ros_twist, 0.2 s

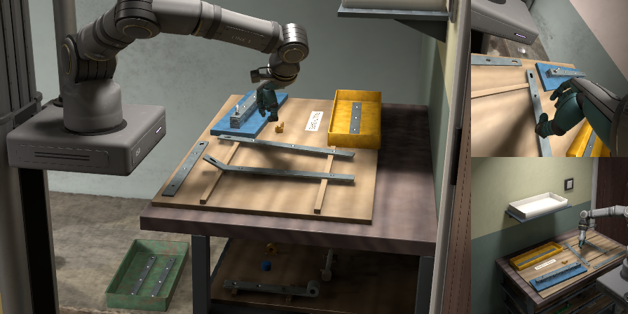R 450 45 88, 2 -4 -100, -50 87 -4, 19, tips 14 18 91, 14 61 91, 5 37 62. Base. Camera 714 -1591 622, -19 92 -35, 98 20 0

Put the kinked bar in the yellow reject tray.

twist: {linear: {x: 0.090, y: -0.302, z: -0.083}, angular: {x: 0.12, y: 0.04, z: -1.12}}
gripper: {position: 0.019}
thumb: {thumb_x: 0.000, thumb_y: 0.000, thumb_z: 0.000}
index: {index_x: 0.000, index_y: 0.000, index_z: 0.000}
middle: {middle_x: 0.000, middle_y: 0.000, middle_z: 0.000}
cmd_vel: {linear: {x: 0.000, y: 0.000}, angular: {z: 0.00}}
